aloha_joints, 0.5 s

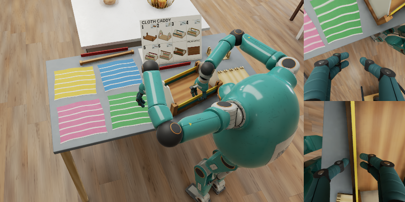R joints 94 24 -80 113 84 -84 112, 299 51 926, 6 0 -100, 100 -8 6, 26, tips 0 -22 146, 12 21 146, -12 21 147. L joints 72 111 -50 118 114 -94 75, 313 418 1110, 2 0 -100, -70 -72 -1, 26, tips 0 22 145, 12 -21 146, -12 -21 147. Torso joints 489. Base. Camera -293 929 2090, 48 -42 -77, -62 -79 5
[1.252, 1.940, -0.869, 2.058, 1.989, -1.640, 1.317, 0.20, 0.000, 0.022, 0.145, 0.012, -0.021, 0.146, -0.012, -0.021, 0.147, 1.643, 0.426, -1.402, 1.972, 1.462, -1.466, 1.962, 0.21, 0.000, -0.022, 0.146, 0.012, 0.021, 0.146, -0.012, 0.021, 0.147, 0.489, 0.000, 0.000, 0.000]

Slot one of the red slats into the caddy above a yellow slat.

[1.251, 1.940, -0.870, 2.057, 1.989, -1.640, 1.317, 0.21, 0.000, 0.021, 0.146, 0.012, -0.021, 0.146, -0.012, -0.021, 0.147, 1.663, 0.433, -1.377, 1.975, 1.492, -1.484, 1.959, 0.21, 0.000, -0.022, 0.146, 0.012, 0.021, 0.146, -0.012, 0.021, 0.147, 0.489, 0.000, 0.000, 0.000]
